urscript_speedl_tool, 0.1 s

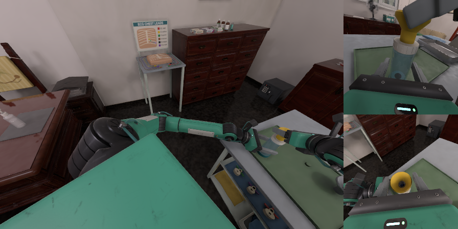R 480 395 289, 16 57 80, 98 0 -19, 66. L 479 502 283, 95 17 -27, -27 -1 -96, 63. Base. Camera 579, 0 71 70, 100 0 0

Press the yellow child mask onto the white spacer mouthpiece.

speedl(in_tool([0.000, 0.000, 0.000, 0.00, 0.00, 0.00]), a=5) # right
rq_move(87) # right
speedl(in_tool([0.000, 0.000, 0.000, 0.00, 0.00, 0.00]), a=5) # left
rq_move(98) # left
set_base([0.000, 0.000, 0.00])
